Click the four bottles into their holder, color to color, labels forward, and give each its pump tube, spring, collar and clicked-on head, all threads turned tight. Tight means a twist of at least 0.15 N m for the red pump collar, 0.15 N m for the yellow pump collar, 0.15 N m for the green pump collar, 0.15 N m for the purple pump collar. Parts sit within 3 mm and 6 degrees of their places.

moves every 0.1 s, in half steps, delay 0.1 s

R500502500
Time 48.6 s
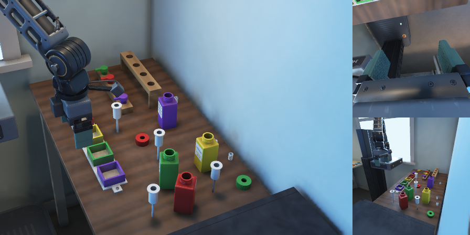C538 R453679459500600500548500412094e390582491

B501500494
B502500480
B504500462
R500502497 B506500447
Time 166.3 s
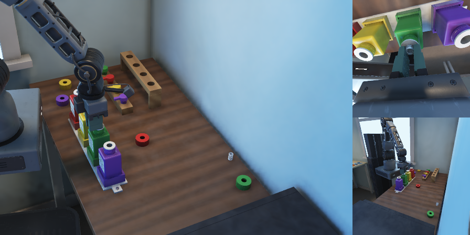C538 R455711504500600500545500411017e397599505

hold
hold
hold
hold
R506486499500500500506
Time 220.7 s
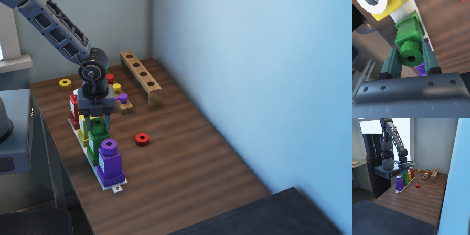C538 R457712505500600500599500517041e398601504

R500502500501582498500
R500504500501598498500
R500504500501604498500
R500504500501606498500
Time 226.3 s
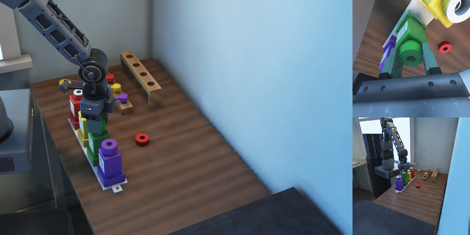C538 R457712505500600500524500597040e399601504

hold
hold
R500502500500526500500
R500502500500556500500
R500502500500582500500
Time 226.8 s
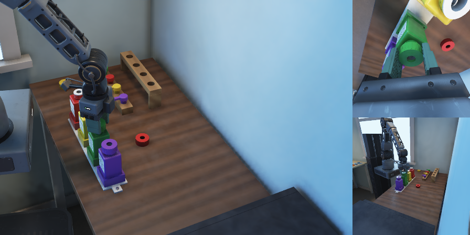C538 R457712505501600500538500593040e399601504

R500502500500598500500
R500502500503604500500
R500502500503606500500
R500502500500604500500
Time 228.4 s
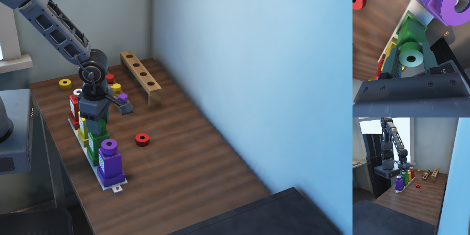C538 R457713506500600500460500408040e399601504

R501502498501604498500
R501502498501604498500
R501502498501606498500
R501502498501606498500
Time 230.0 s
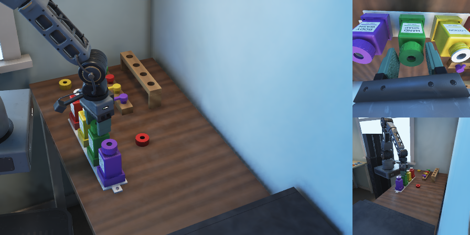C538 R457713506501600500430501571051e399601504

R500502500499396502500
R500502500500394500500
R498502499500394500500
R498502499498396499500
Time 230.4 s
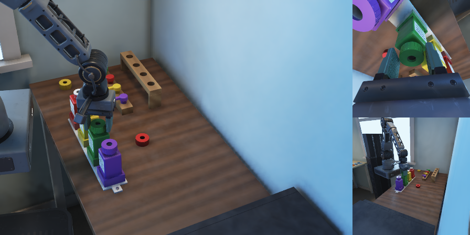C538 R457713506501600500400501499051e399601504

R500504500498394499500
R500504500499394502500
R500502500499394502500
R500502500500394500500
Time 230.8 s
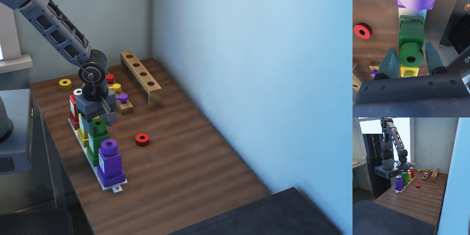C538 R457713505500600500432500427051e399601504

R500502500500394500500
R500502500497396500500
R500502500497394500500
R500502500500394500500
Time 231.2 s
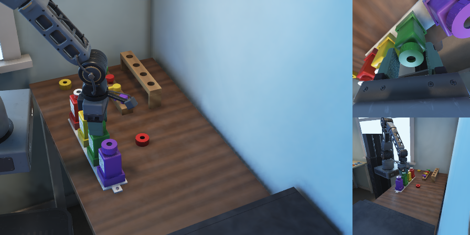C538 R457713506501600500505500400051e399601504

R501502498500394500500
R501502498500396500500
R500502500497394500500
R500502500497394500500
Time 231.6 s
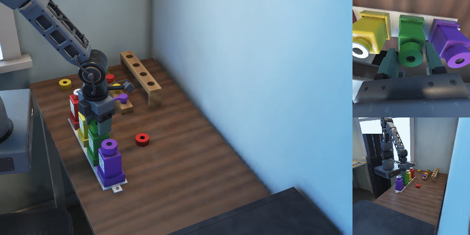C538 R457713505500600500576500435051e399601504

R500502500500396500500
R500502500500394500500
R500502500500394500500
R500502500500394500500
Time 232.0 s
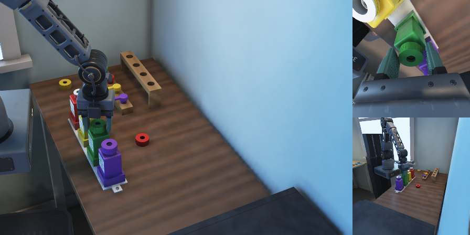C538 R457713505501600500599499511051e399601504

R500504500498394499500
R500504500497396500500
R500502500497398500485
R500502500500412500500
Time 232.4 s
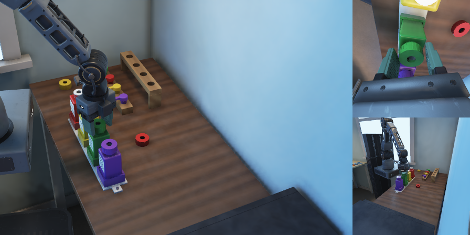C538 R457713505500600500562500579051e399601504

R500502500500432500500
R500502500500464500500
R500502500500488500500
hold
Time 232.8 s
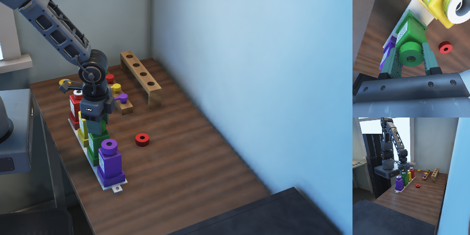C538 R457713505501600500524500597041e399601504

hold
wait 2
R500502500500528500500
R500502500500556500500
R500502500500580500500
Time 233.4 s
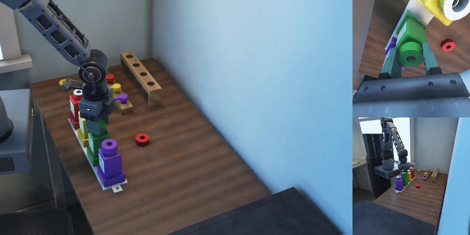C538 R457713505501600500538500593041e399601504

R500502500501598498500
R500502500503604500500
R500502500503604500500
R500502500501606498500
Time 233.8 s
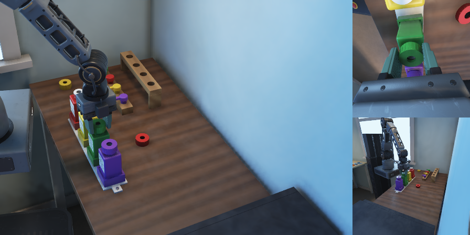C538 R457713505500600500590500543041e399601504

R500502500501606498500
R502502501501604498500
R502502501501606498500
R502502501501606498500
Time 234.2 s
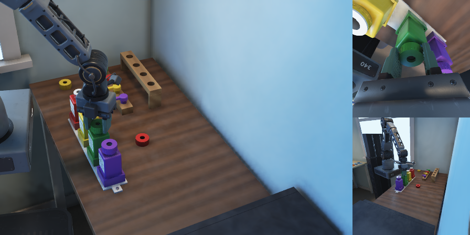C538 R457713505500600500593500465041e400601504

R502502501501604498500
R502502501501604498500
R503502500501606498500
R503502500501604498500
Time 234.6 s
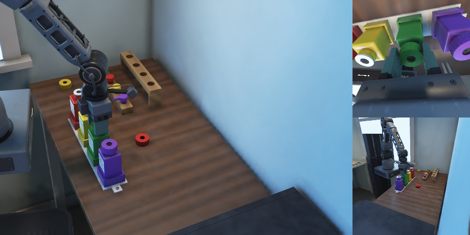C538 R457713505500600500539500408041e400601504

R503502500501604498500
R503502500501604498500
R503502500501606498500
R503502500501606498500
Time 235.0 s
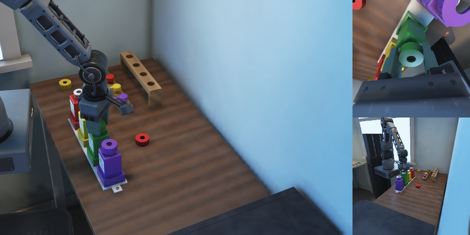C538 R457713506500600500460500408041e400601504

R501502498501604498500
R501502498501606498500
R501502498501606498500
R501502498501606498500
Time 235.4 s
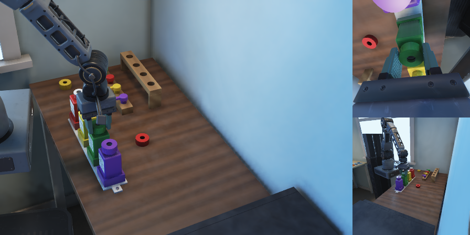C538 R457713506500600500406500465041e400601504

R501502498501606498500
R501502498501604498500
R501502498500606497500
R501502498500606497500
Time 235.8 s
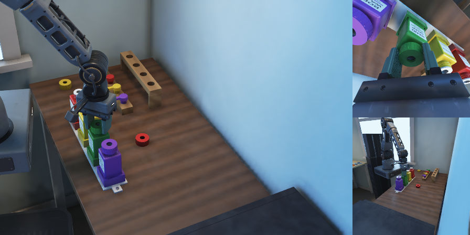C538 R457713506500600500410500544041e400601504

R501502498500604497510
R500502500500588497500
R500502500500562500500
R500502500500512500500
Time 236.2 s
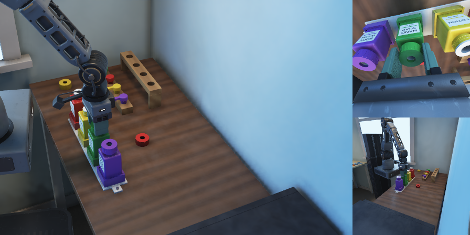C538 R457714506500600500460500592045e400601504

R500502500498462499500
R500502500498428499500
R500502500500408500500
R500504500500402500500
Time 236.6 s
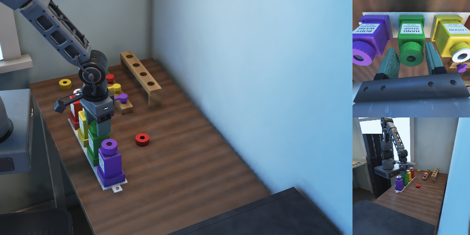C538 R457713506501600500432500573051e400601504

R500504500498402499500
R500502500497400500500
R500502500499400502500
R500502500500402500500
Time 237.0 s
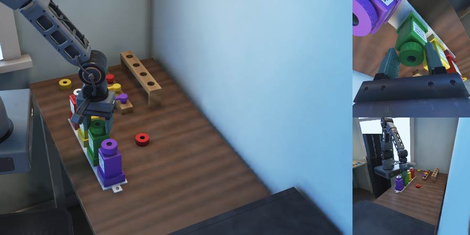C538 R457713506501600500400501507051e400601504

R501502498500400500500
R498502499499400502500
R500502500499402502500
R500502500500402500500
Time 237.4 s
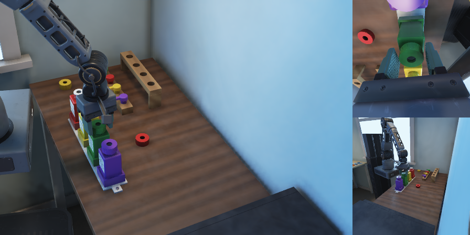C538 R457714505500600500423500436051e400601504

R500502500498402499500
R500502500498400499500
R500502500500402500500
R500502500499402502500
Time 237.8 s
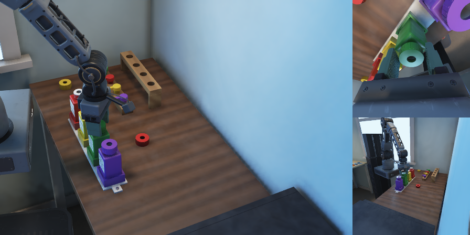C538 R457713506501600500488500401051e400601504

R500502500499402502500
R500502500500402500500
R501504498500404500485
R500504500498418499500
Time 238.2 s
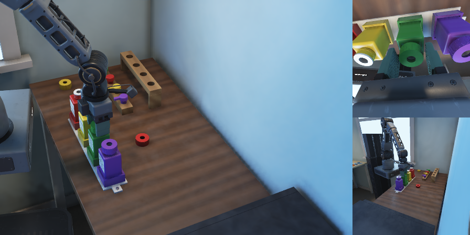C538 R457713505500600500559500419051e400601504

R500502500498436499500
R500500500500464500500
hold
hold
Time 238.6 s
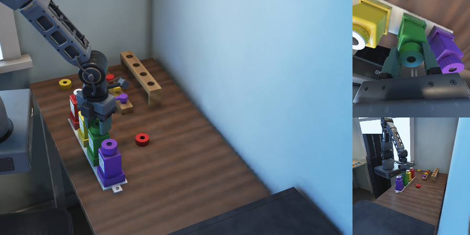C538 R457714506501600500586500448041e400601504

hold
hold
R500502500500526500500
R500502500500556500500
R500502500500578500500
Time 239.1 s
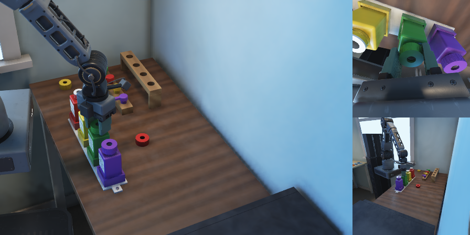C538 R457714506501600500573499432041e400601504

R500502500502594501500
R500502500503600500500
R500502500503602500500
R500502500503602500500
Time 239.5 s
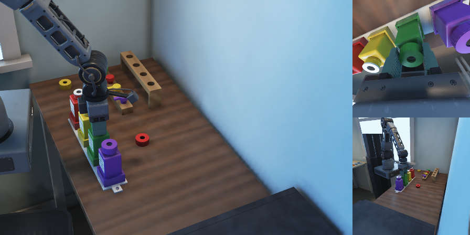C538 R457714505501600499518499402041e400601504

R500502500503602500500
R500502500503602500500
R500502500503600500500
R500502500504602498500
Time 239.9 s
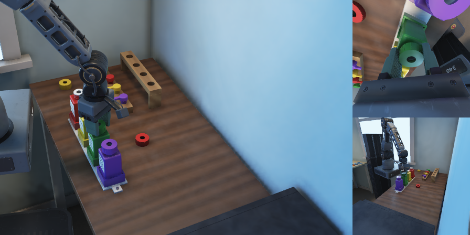C538 R457714505500600499444499417041e400602504

R500502500503602497500
R502502501503602497500
R502502501503602497500
R502502501503600497500
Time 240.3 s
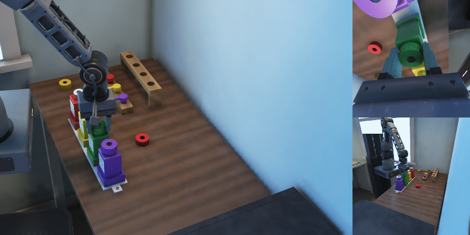C538 R457714505499600499402499481041e400602504

R502502501503600497500
R500502500500600497500
R501502498500598497500
R501502498500584497500
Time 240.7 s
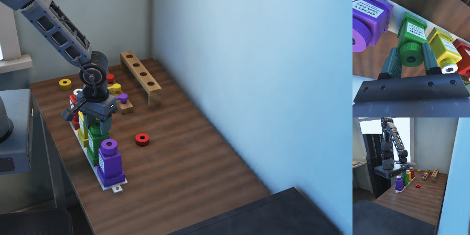C538 R457714505499600500416499554041e400602504

R502500501500564497500
R502500501500534497500
hold
R501500498498502499500
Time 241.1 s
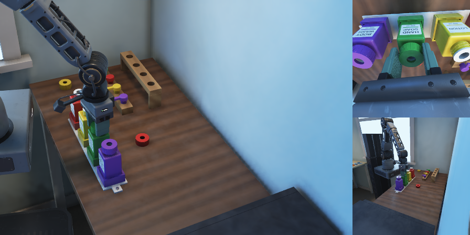C538 R457714506500600500443500582041e400602504

hold
hold
R500500500498500499515
hold
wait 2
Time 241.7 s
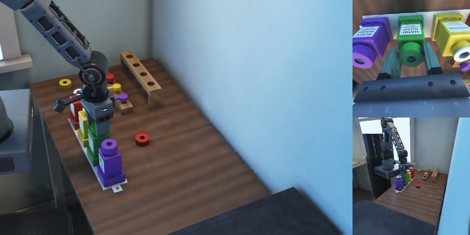C538 R457714506500600500444500583048e400602504

R500504500
hold
hold
hold
R500486500
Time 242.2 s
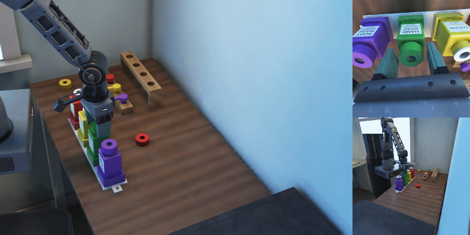C538 R457714506501600500444500583056e400602504

R502468501500498500504
R514456509500482500500
R529456519500462500500
R553474536500442500500
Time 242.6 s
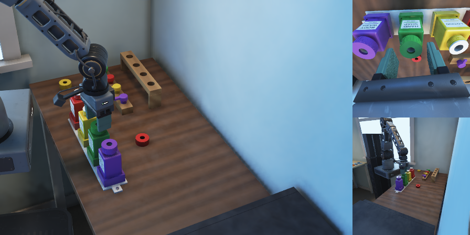C538 R460706507501600500436501577056e396600504

R571496549500430500500
R580516554499424502500
R576530550500424500500
R569550545500422500500
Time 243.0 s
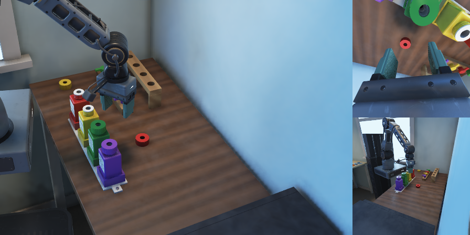C538 R473705516500600500408500540060e406604507

R560566540500422500500
R544580529501424498500
R527588517501426498500
R514578509500438497500
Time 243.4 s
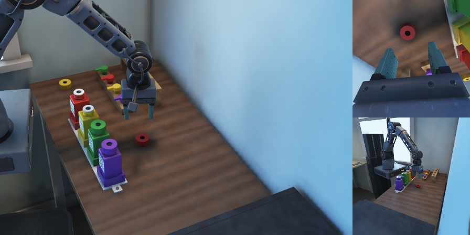C538 R485718525500600500402500482060e422613512

R506564502498452499500
R500546500500468500500
R498534499500482500500
R498518499500492500500
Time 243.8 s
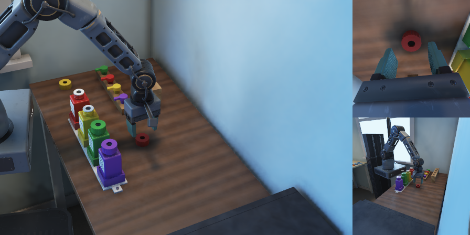C538 R487732526500600500415500447060e431620514

hold
hold
R500514500
R500524500
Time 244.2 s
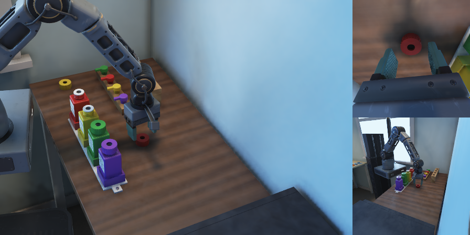C538 R487734526500600500417500444060e432621514

R502530501
R502528501
R500526500
R501520498
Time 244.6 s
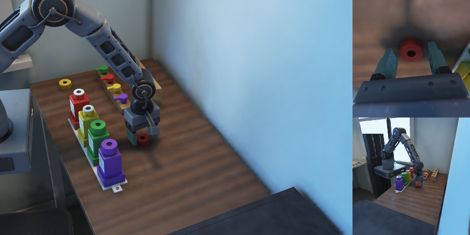C538 R487740526500600500417500444060e434624515

R500512500
hold
hold
R500502500500500500477
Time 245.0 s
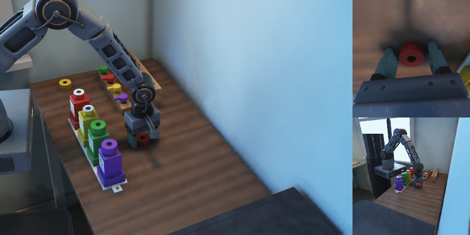C538 R487742526500600500417500444060e436626515

hold
hold
hold
hold
hold
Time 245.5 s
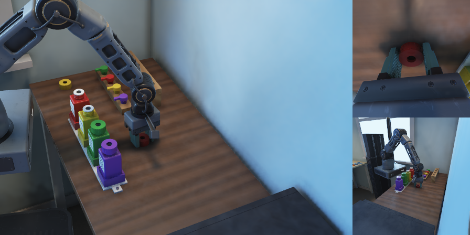C538 R487742526500600500417500444042e436626515

hold
hold
R498484499
R497466500500492500500
R490450502500468500500
